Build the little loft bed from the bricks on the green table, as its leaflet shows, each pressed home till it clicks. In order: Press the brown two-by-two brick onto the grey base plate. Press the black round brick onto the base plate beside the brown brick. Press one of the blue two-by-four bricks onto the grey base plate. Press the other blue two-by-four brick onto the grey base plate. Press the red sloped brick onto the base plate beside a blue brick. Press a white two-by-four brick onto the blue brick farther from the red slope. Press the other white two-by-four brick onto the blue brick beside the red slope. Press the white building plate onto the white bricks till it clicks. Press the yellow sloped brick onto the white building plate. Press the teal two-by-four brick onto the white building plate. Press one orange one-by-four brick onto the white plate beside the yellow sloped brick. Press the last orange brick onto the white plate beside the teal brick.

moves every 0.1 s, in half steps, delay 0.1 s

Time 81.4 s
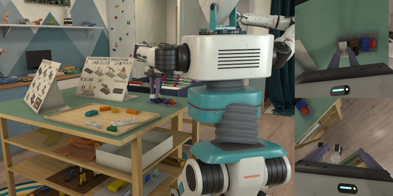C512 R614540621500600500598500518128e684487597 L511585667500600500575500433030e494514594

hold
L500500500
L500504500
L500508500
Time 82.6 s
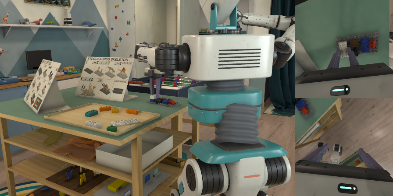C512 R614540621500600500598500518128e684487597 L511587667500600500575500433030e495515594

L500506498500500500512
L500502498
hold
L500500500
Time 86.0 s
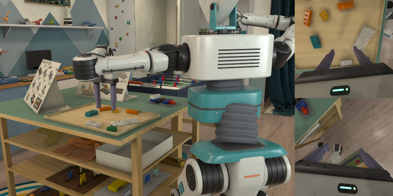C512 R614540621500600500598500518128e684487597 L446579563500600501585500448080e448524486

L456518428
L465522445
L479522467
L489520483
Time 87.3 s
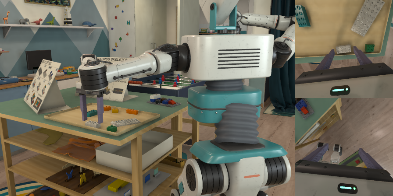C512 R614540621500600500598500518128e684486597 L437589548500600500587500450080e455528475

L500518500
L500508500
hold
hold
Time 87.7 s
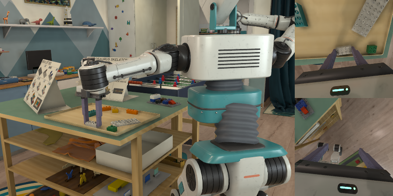C512 R614540621500600500598500518128e684486597 L437592548500600499586500450062e455527475

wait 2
L500488500
L500470502
L510446513500502500500
L524436527500506500500
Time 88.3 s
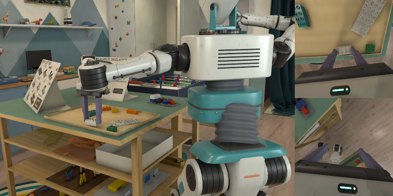C512 R614540621500600500598500518128e684487597 L437585549500600500586500449062e454527476

L544450550500516500500e472496541
L559470568500526500500
L564484575500534500500
L566494573500538498500
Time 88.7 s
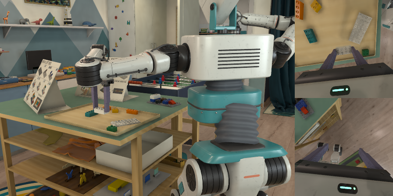C512 R614540621500600500598500518128e684487597 L449577562499600500576501435062e447523488

L564498571500538498500
L562498573502538498500
L562496573502538498500
L564496571502538500500
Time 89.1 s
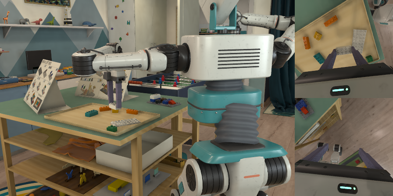C512 R614540621500600500598500518128e684487597 L463577578500600499554499416062e441517507

L562498571502538500500
L562498571502538500500
L562496571500538498500e505468596
L562496571500538498500e511468593
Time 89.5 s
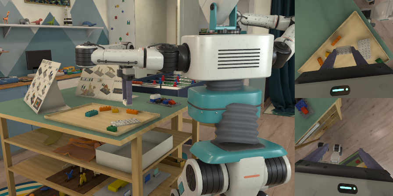C512 R614540621500600500598500518128e684487597 L477576593500600499527499404062e441511528

L562496571502538500500
L564498571502538500500
L564496571502538500500
L562496573502538500500
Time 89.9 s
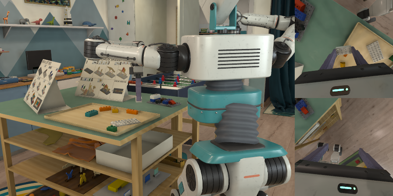C512 R614540621500600500598500518128e684486597 L489576606500600499502499400062e444507543

L562496571502538500500
L562498571500538500500
L562496571502538500500
L562496571502538500500
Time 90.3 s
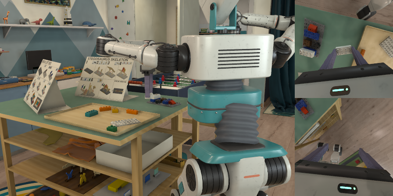C512 R614540621500600500598500518128e684486597 L505575624500600499470499405062e457505567

L562496571502538500500e561496569
L564498571502536500500e567496566
L564500573502536500500e573500564
L564502573502534500500e578504561
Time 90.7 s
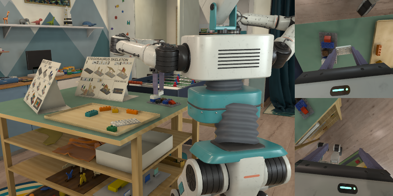C512 R614540621500600500598500518128e684487597 L517574637499600499447499415062e467505578

L557510566502524500500
L547516555502514500500
L528520536
L513520518502502500500
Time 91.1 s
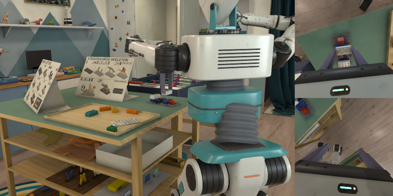C512 R614540621500600500598500518128e684486597 L529577651500600499434499425062e486507590

L503514506
hold
hold
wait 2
L500512500
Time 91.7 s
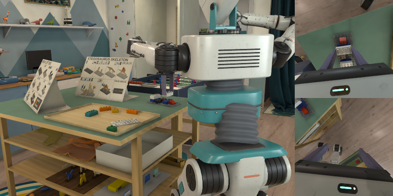C512 R614540621500600500598500518128e684486597 L530579652500600500434500425062e486508590

L500524500
L500526498
L500522498
L500518500
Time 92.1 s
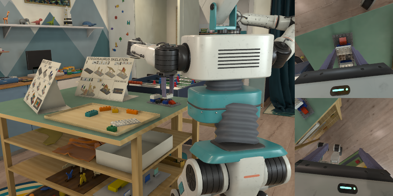C512 R614540621500600500598500518128e684487597 L529584652500600500434500425062e486511591

L500512500
L500506500
hold
hold
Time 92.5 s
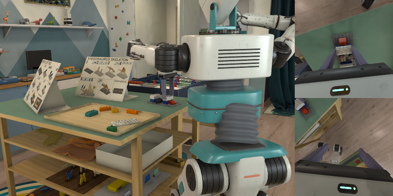C512 R614540621500600500598500518128e684486597 L530585652500600500434500425062e486511591

L500512500
L500520500
L500532500
L500540500
L500538500
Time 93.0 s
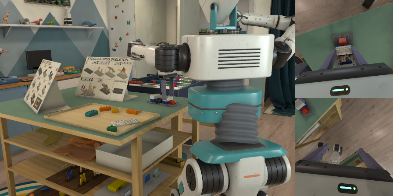C512 R614540621500600500598500518128e684486597 L530586652500600500434500425062e486512591

hold
hold
L500520498
L500504498498500500512
L500502498
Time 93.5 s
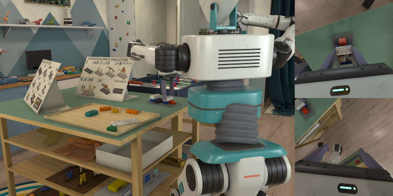C512 R614540621500600500598500518128e684487597 L530586652500600500434500425062e486512591

hold
L500500500
hold
hold
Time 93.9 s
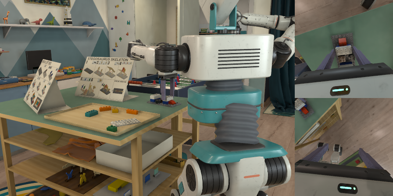C512 R614540621500600500598500518128e684487597 L530586652500600500434499425074e486512591

hold
L500486500
L497470496500498500506
L487456480500496500500
L475450457500492498500
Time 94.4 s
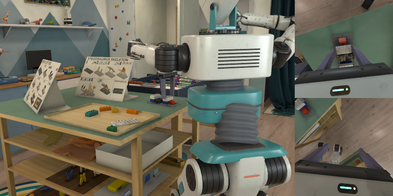C512 R614540621500600500598500518128e684486597 L529582651499600500435499424074e484509590

L459464432500480498500
L448486415500470500500
L445500407500466500500e419486434
L445504407498464500500
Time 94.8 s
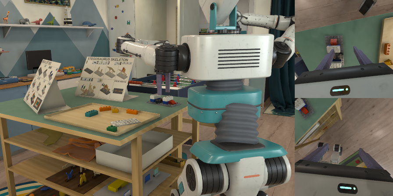C512 R614540621500600500598500518128e684487597 L520576636500600501448501415080e467505578

L443504406498462500500
L443506406498462500500
L443506406498462500500
L445506405498462498500
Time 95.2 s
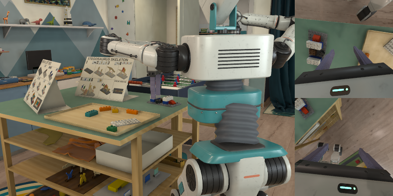C512 R614540621500600500598500518128e684487597 L507577616500600501474501404080e452505560

L443506406498464498500
L443506406496464501500
L443506406496462501500
L443506406498462500500
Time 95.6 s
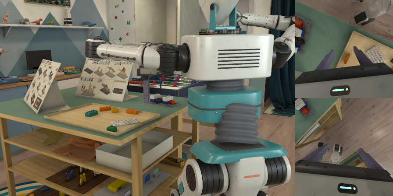C512 R614540621500600500598500518128e684487597 L495578595500600501501501400080e442509537

L443506406498464500500
L445506405498464500500
L445508407498464500500
L446512411498466500500
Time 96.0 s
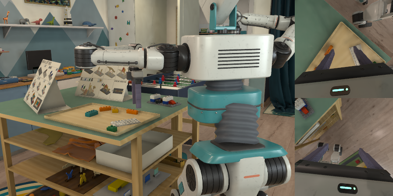C512 R614540621500600500598500518128e684487597 L483579575501600501528501404080e441517508

L454518424498476500500e530538392
L464524441498486502500e529532416
L478524465e519514454
L489520481e510502476
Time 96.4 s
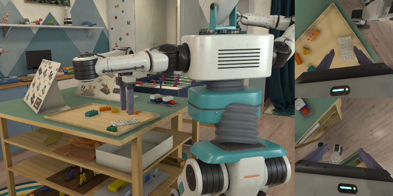C512 R614540621500600500598500518128e684487597 L474583560500600501543501410080e447523489

L497512494e503504493
hold
L500502500
hold
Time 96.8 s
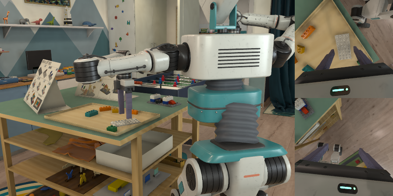C512 R614540621500600500598500518128e684486597 L473585559500600500543500410080e447523488

L500502500
L500512500
L500526502
L500534500
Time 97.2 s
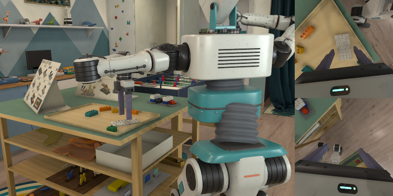C512 R614540621500600500598500518128e684486597 L473588559500600500543500410080e447523488

L500534500
L500524500
L500514500
hold
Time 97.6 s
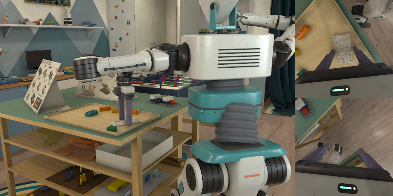C512 R614540621500600500598500518128e684486597 L473593559500600500543500410080e447522489

hold
L500500500500500500471
hold
hold
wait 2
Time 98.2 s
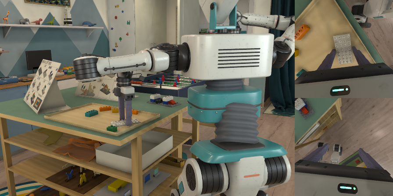C512 R614540621500600500598500518128e684486597 L473594559500600500543500410063e447522488

hold
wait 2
L500484500
L503466504
L509448517500496500500
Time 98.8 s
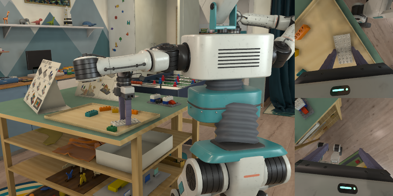C512 R614540621500600500598500518128e684486597 L473591559500600500543500410063e447522489

L516438536500488500500
L528450564500470500500
L540470587500454498500
L546484600500444498500
